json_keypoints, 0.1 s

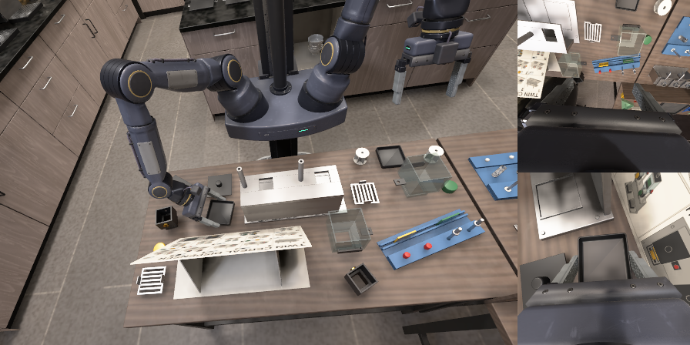R 430 -278 29, 13 62 -77, 98 -20 0, 89. L 377 299 401, 34 0 -94, 0 100 0, 110. Base. Camera 829 -56 832, -56 -7 -83, 6 99 -13
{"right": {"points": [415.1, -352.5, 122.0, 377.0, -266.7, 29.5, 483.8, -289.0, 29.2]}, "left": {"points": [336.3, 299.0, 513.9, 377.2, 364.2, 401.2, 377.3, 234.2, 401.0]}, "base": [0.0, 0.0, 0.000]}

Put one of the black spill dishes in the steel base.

{"right": {"points": [382.7, -331.7, 155.1, 352.0, -249.1, 59.7, 446.2, -279.6, 54.5]}, "left": {"points": [335.8, 299.3, 514.1, 376.8, 364.4, 401.3, 376.9, 234.4, 401.3]}}
